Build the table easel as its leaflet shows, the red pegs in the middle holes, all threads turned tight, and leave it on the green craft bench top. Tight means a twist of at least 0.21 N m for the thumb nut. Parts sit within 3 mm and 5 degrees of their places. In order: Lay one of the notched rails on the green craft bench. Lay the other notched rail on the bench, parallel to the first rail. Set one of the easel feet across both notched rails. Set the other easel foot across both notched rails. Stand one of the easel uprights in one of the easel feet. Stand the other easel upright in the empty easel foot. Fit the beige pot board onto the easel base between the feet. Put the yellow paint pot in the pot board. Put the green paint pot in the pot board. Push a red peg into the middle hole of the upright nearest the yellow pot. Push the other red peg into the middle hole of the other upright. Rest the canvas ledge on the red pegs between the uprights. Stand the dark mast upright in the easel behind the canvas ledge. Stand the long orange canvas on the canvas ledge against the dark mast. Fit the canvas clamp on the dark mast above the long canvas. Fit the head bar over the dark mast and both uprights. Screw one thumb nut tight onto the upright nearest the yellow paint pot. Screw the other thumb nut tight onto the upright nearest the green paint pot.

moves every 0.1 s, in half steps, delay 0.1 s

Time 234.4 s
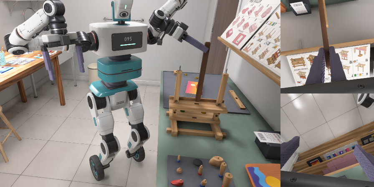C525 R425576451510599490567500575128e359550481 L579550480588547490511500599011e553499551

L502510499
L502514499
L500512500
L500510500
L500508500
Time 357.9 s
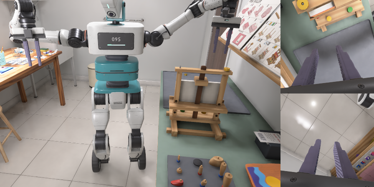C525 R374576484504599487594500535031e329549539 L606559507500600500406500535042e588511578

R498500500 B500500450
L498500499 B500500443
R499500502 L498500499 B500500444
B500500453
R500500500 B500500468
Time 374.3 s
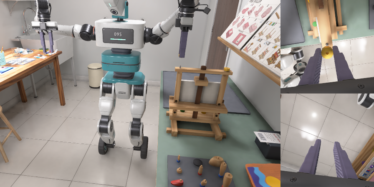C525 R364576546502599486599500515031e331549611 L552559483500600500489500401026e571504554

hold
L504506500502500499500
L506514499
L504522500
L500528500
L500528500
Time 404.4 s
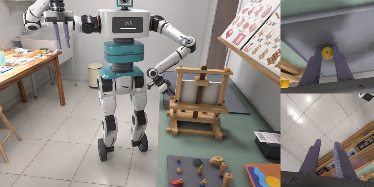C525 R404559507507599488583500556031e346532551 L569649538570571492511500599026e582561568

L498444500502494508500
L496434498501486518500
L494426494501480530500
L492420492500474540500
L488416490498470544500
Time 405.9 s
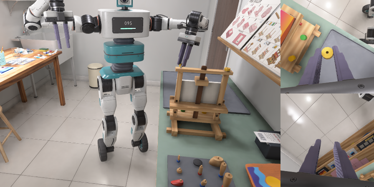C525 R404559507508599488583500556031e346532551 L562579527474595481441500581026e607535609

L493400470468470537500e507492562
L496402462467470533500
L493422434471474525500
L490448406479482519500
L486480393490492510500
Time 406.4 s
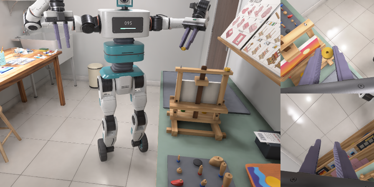C525 R404559507507599488583500556031e346532551 L560554514458574447422500563026e608534614

L488502399496496502500
L489512417498498500500
L493514438e486496451
L496522462
L499524482
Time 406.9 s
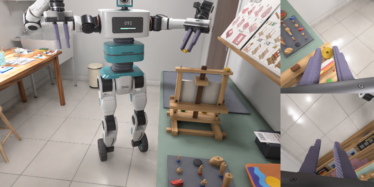C525 R404559507507599488583500556031e346532551 L557555492457571444420499561026e605534598

L500516494
hold
hold
hold
hold
L491500486
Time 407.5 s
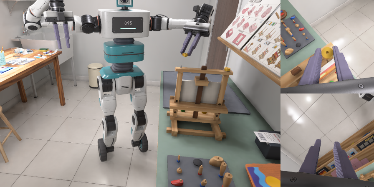C525 R404559507507599488583500556031e346532551 L557558490457571444420500560026e604535597

L479498471
L475498465500502498500
L477498467
L487500479
hold
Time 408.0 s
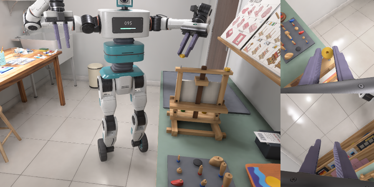C525 R404559507507599488583500556031e346532551 L552558483457571444421500561026e601534589

hold
hold
L502508500500502502500
L502518502
L502526502
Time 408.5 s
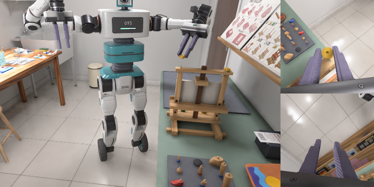C525 R404559507507599488583500556031e346532551 L552559482456571444421500562026e601534589

L500530500
L500528500
L500524500
L500516500
L500510500
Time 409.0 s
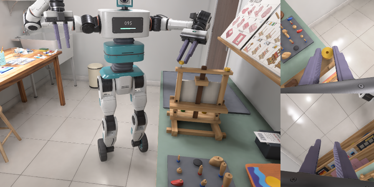C525 R404559507507599488583500556031e346532551 L552566482456571445421500562026e602537590

L500506500
L500504500
hold
L502502500
hold
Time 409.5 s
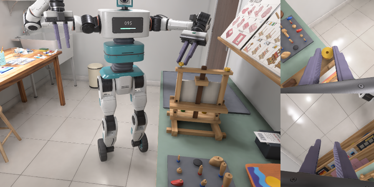C525 R404559507507599488583500556031e346532551 L552568482456571445421500562026e602538590

L500502502
L500504502
L500504500
L500504498
L500504500
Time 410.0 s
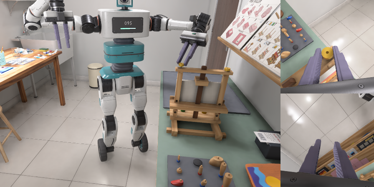C525 R404559507507599488583500556031e346532551 L552569482456571444421500562026e602539590

hold
L500500500
hold
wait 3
L500502500
L500504500500500500514
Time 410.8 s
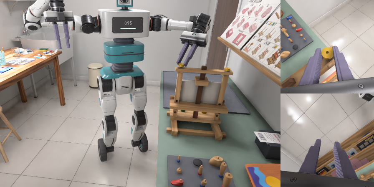C525 R404559507507599488583500556031e346532551 L552569482456571444421500562026e602539590

hold
hold
hold
L500502500502500498500
L498506500517502487500
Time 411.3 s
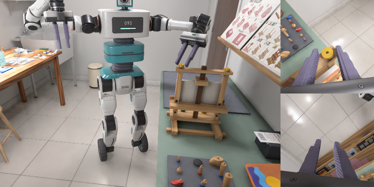C525 R404559507507599488583500556031e346532551 L552570482456571445421500562040e602539590

L498508500533502475500
L498506498539500468500
L500506500539500466500
L502504502539498468500
L502502502539498468500
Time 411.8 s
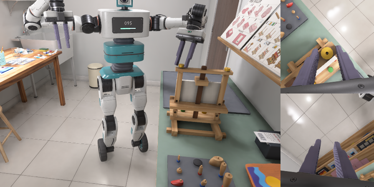C525 R404559507507599488583500556031e346532551 L552571482477593471422500563040e591529574

L502502502541500468500
L502500502537496469500
L500498502523472483500
L500498500508442494500
L504500500502416498500
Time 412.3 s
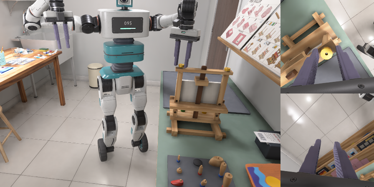C525 R404559506507599488583500556031e346532551 L552571483499600500413499550040e567520556

L502502500500398500500
L498500500498390500500
L500500500500388500500
L502500498500388500500
L500500498500388500500
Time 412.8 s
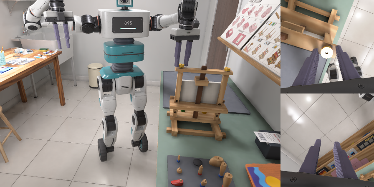C525 R404559507507599488583500556031e346532551 L553571483499600500411500454040e566519555

L500500500500388500500
L500500500500388500500
L500500500502390500500
L500500500502390500500e496490504
L500500500500388500500
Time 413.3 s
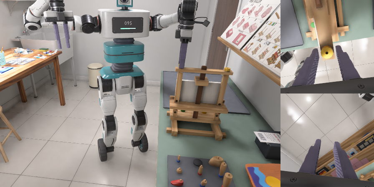C525 R404559507507599488583500556031e346532551 L553571483499600500497500400040e566519555

L500500502500390500500
L500500500500408500500
L500500500500430500460
L500500500502460500500
hold
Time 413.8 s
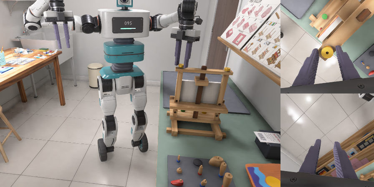C525 R404559507507599488583500556031e346532551 L553571483500600500572500431040e566517556

L500500500500498500500
hold
L500500500
L500500500500506500500
L500500500500530500500
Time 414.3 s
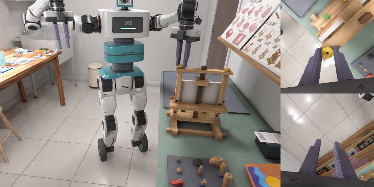C525 R404559507507599488583500556031e346532551 L553571483500600500574500433027e566517556

L500500500500560500500
L500500500500588500500
L500500500498606500500
L500500500498614500500
L500500500500618500500
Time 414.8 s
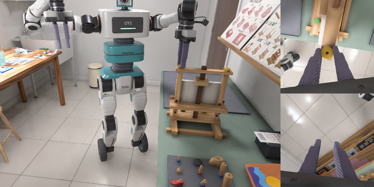C525 R404559507507599488583500556031e346532551 L553571483500600500498500400027e566518556

L500500498500618500500
L500500500500616500500
L500500500500616500500
L500500500500618500500
L500500500500618500500
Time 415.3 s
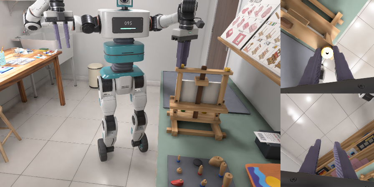C525 R404559507507599488583500556031e346532551 L553572483500600500414500449027e566519555

L500500500500616500500
L500500500500616500500
L500500500500618500500
L500500500500618500500
L500500500500616500500
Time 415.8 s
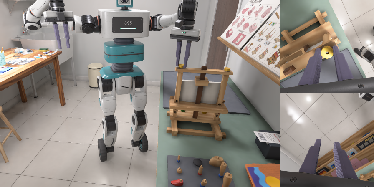C525 R404559507507599488583500556031e346532551 L553572483500600500416500555027e566520555

L500500500500616500500
L500500500500618500500
L500500500500618500500
L500500502500616500500
L500500502500616500500
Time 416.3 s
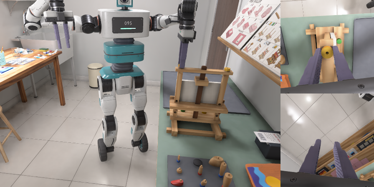C525 R404559507507599488583500556031e346532551 L553572483500600500512500599027e566520555

L500500500500616500500
L500500500500616500500
L500500500500614500500
L500500500500598500500
L500500500500574500500
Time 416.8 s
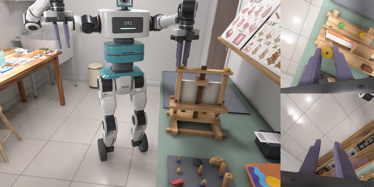C525 R404559507507599488583500556031e346532551 L553572483500600500593500536027e566521555

L500500500500542500500
hold
L500500500500502500500
hold
L500500500500500500513
hold
